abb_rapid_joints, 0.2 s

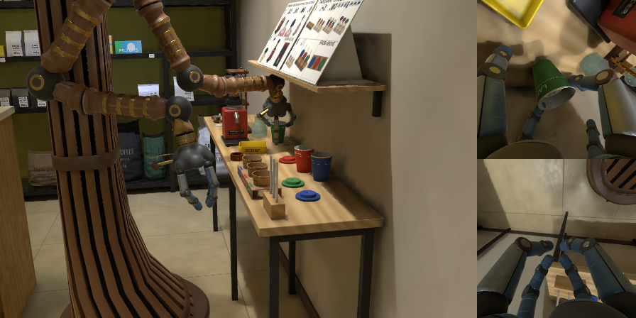R joints 8 -42 13 126 2 -70 -62, 257 -399 70, 20 -19 -96, 71 71 1, 25, tips 0 -22 179, 23 0 179, 0 23 179, -23 0 179. L joints -15 21 37 72 -43 -68 -32, 715 513 101, 18 57 -80, -95 31 0, 70, tips 0 43 177, 116 0 177, 0 -47 178, -121 0 175. Torso joints 600. Base. Camera 149 -1730 578, 16 95 -27, 99 -17 -2
T_ROB_R: MoveAbsJ [7.7,-42.0,12.9,126.2,1.7,-70.3,-61.5], vmax, fine, tool0;
T_ROB_R: g_MoveTo 25.4;
T_ROB_R: Set_thumb [0.0,-22.4,179.0];
T_ROB_R: Set_index [22.7,-0.2,179.0];
T_ROB_R: Set_middle [-0.1,22.6,178.7];
T_ROB_R: Set_ring [-22.9,0.2,178.9];
T_ROB_L: MoveAbsJ [-14.7,20.9,37.0,72.5,-43.3,-67.6,-31.6], vmax, fine, tool0;
T_ROB_L: g_MoveTo 70.3;
T_ROB_L: Set_thumb [0.0,43.2,176.6];
T_ROB_L: Set_index [116.1,0.0,177.0];
T_ROB_L: Set_middle [0.4,-46.7,178.3];
T_ROB_L: Set_ring [-120.9,-0.2,175.0];
Set_torso [600.1];
Set_base [0.0,0.0,0.0];

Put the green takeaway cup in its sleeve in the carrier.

T_ROB_R: g_MoveTo 25.7;
T_ROB_R: Set_thumb [0.0,-22.4,178.9];
T_ROB_R: Set_index [23.7,-0.2,179.0];
T_ROB_R: Set_middle [-0.1,23.5,179.0];
T_ROB_R: Set_ring [-22.8,0.2,179.0];
T_ROB_L: MoveAbsJ [-17.6,17.5,35.5,76.6,-39.7,-67.7,-34.9], vmax, fine, tool0;
T_ROB_L: g_MoveTo 55.0;
T_ROB_L: Set_thumb [0.0,27.2,169.6];
T_ROB_L: Set_index [115.7,0.0,177.2];
T_ROB_L: Set_middle [-0.5,-18.7,167.3];
T_ROB_L: Set_ring [-119.0,-0.2,175.5];
